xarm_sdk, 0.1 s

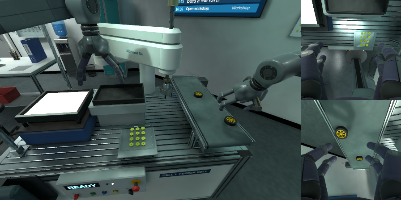R 600 -463 145, 46 -10 -88, 16 99 -2, 97, tips 22 -61 176, 22 55 176, -22 55 176, -22 -55 176. L 667 160 280, 0 0 -100, 0 -100 0, 151, tips 22 88 176, 22 -88 176, -22 -88 176, -22 88 176. Camera 138 -8 526, 81 -7 -57, -9 -100 0
right.set_servo_cartesian([600.2, -463.0, 145.5, -178.5, 28.0, 171.4])
right.set_gripper_position(545)
right.move_thumb(22.1, -61.3, 176.1)
right.move_index(22.1, 54.8, 176.1)
right.move_middle(-22.1, 54.8, 176.1)
right.move_ring(-22.1, -54.8, 176.1)
left.set_servo_cartesian([666.9, 159.5, 280.1, 179.9, 0.1, 0.0])
left.set_gripper_position(850)
left.move_thumb(22.1, 87.6, 175.9)
left.move_index(22.1, -87.6, 175.9)
left.move_middle(-22.1, -87.6, 175.9)
left.move_ring(-22.1, 87.7, 175.9)

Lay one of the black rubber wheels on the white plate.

right.set_servo_cartesian([607.3, -495.0, 120.2, -179.2, 35.4, 169.1])
right.set_gripper_position(527)
right.move_thumb(22.1, -63.3, 176.1)
right.move_index(22.1, 52.8, 176.1)
right.move_middle(-22.1, 52.8, 176.1)
right.move_ring(-22.1, -52.7, 176.1)
left.set_servo_cartesian([666.6, 159.4, 280.4, 180.0, 0.0, 0.0])
